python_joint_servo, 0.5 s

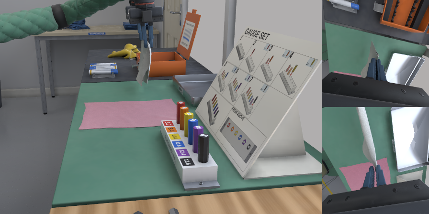R joints 121 8 -109 86 -62 77 -22, 766 181 191, 7 1 -100, 100 5 7, 7. L joints 97 59 -78 104 95 -104 -41, 756 372 192, 7 0 -100, 100 5 7, 2. Torso joints 463. Base. Camera 692 -1043 362, 9 95 -31, 100 -10 0
right.servo_j([2.107, 0.132, -1.907, 1.497, -1.086, 1.349, -0.389])
right.gripper.move(0.007)
left.servo_j([1.694, 1.029, -1.355, 1.814, 1.653, -1.816, -0.722])
left.gripper.move(0.002)
torso.move(0.463)
base.move(0.000, 0.000, 0.000)

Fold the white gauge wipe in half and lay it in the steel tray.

right.servo_j([2.068, 0.100, -1.953, 1.292, -1.231, 1.282, -0.527])
right.gripper.move(0.005)
left.servo_j([1.687, 0.887, -1.367, 1.605, 1.464, -1.674, -0.817])
left.gripper.move(0.001)
